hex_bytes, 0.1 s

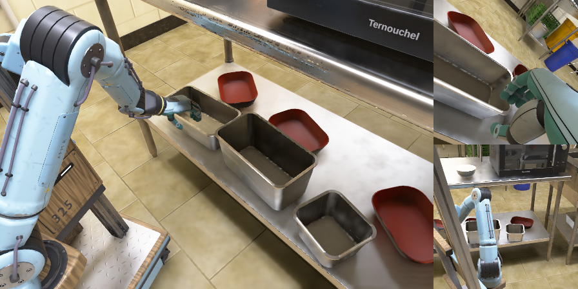R -174 700 820, 19 98 10, 77 -21 60, 39, tips 15 20 124, 21 74 125, 4 74 125, -12 75 122, -27 77 109. Camera 866, -7 71 70, 100 10 0

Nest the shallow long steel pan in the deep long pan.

8E686681D7DE81877795D800800800800800800800800800800800800800800800
